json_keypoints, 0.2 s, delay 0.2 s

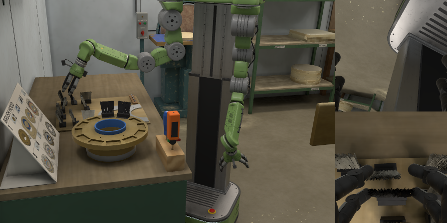R 425 -629 968, 32 -38 -87, -76 -65 0, 44, tips 18 -30 147, 18 30 147, -18 36 148, -18 -36 147. L 88 215 556, -53 0 -85, 36 -90 -23, 126, tips 18 74 147, 18 -74 147, -18 -74 147, -18 74 147. Base. Camera 1836 622 1577, -84 -39 -37, -43 90 2
{"right": {"points": [386.1, -583.5, 1071.9, 449.4, -608.6, 968.0, 400.7, -650.1, 968.1], "thumb": [18.5, -30.0, 146.6], "index": [18.4, 30.0, 146.7], "middle": [-18.4, 35.9, 147.6], "ring": [-18.4, -35.8, 147.5]}, "left": {"points": [151.5, 214.2, 657.3, 114.3, 148.8, 538.6, 61.1, 280.5, 572.6], "thumb": [18.4, 74.0, 146.6], "index": [18.4, -74.1, 146.5], "middle": [-18.4, -74.1, 146.5], "ring": [-18.4, 74.1, 146.5]}, "base": [0.0, 0.0, 0.000]}

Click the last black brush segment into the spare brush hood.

{"right": {"points": [425.3, -533.9, 1150.9, 483.1, -568.1, 1046.4, 428.0, -601.3, 1046.6], "thumb": [18.5, -29.8, 146.1], "index": [18.4, 30.5, 146.5], "middle": [-18.4, 18.2, 144.1], "ring": [-18.4, -18.1, 144.5]}, "base": [-0.1, -0.1, 0.000]}
